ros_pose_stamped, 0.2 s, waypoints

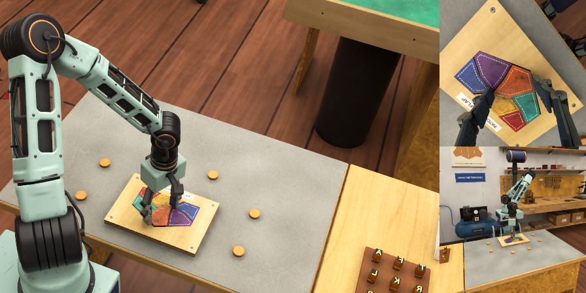R 380 -76 37, -1 1 -100, -88 47 1, 74. Base. Camera -469 -412 1209, 68 17 -71, 34 -94 10
pose: {position: {x: 0.3802, y: -0.0762, z: 0.0370}, orientation: {x: 0.516, y: -0.857, z: -0.004, w: 0.001}}
gripper: {position: 0.0740}
base: {forward: 0.0000, left: 0.0000, turn_left: 0.000}

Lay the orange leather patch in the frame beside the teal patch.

pose: {position: {x: 0.3803, y: -0.0763, z: 0.0372}, orientation: {x: 0.516, y: -0.857, z: -0.004, w: 0.001}}
gripper: {position: 0.0842}
base: {forward: -0.0002, left: -0.0001, turn_left: 0.000}
